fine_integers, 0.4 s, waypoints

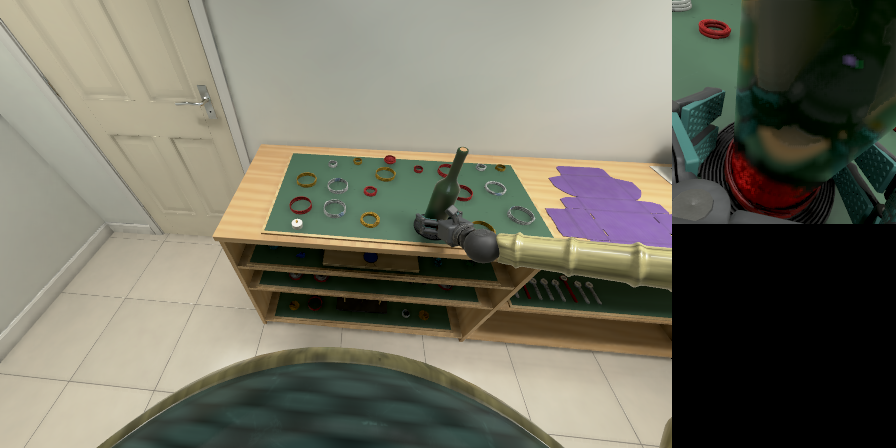R 759 -273 49, 85 27 -46, 30 -95 0, 104. Base. Camera 129 6 689, 67 6 -74, 8 -100 0
75930,-27341,4882,-25256,-3928,-15344,10396,0,0,0

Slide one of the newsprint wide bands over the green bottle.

66511,-32091,8326,-25370,-3709,-15404,10397,0,1,-2
